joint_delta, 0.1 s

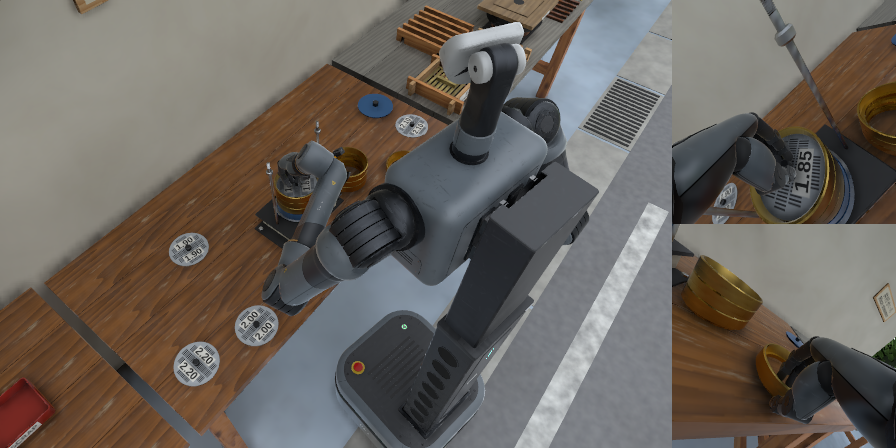R joints -38 15 -11 97 -77 -16 96, 378 -314 26, 35 -13 -93, 89 -26 37, 22, tips 17 27 124, 25 66 125, 6 66 124, -14 66 121. L joints 20 27 -52 109 0 -78 63, 523 44 169, 1 -1 -100, -100 0 -1, 8, tips 17 -35 123, 24 -58 125, 6 -60 125, -13 -53 121. Torso joints 733. Base. Camera -253 583 1274, 43 -38 -82, -66 -75 0

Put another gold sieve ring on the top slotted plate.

R500505496501504496500500t500500500i500501500r500500500 L497500497496497506503492t501483494i499510496m500508496r500500500 B500500500
